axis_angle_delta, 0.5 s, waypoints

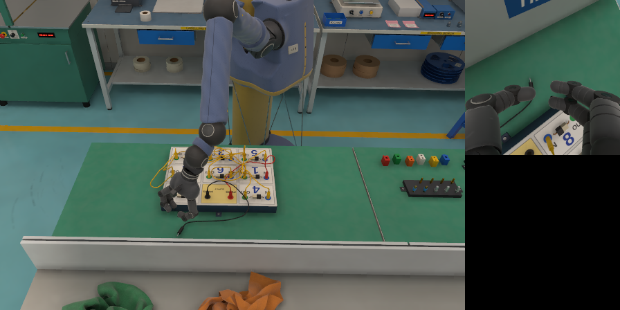R 437 -1081 110, -14 -34 -93, -97 -14 19, 23, tips 0 -23 159, 15 22 160, -15 22 160. Base. Camera 1166 -1551 1194, -50 53 -68, 71 70 2

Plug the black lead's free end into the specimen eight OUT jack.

position: 0.1 0.1 -1.0; rotation: -0.10 -0.42 -0.90 55.6; gripper: 2.3; thumb: 0.0 0.0 0.0; index: 0.0 -0.1 0.0; middle: 0.0 0.0 0.0
base: 0.0 0.0 0.0
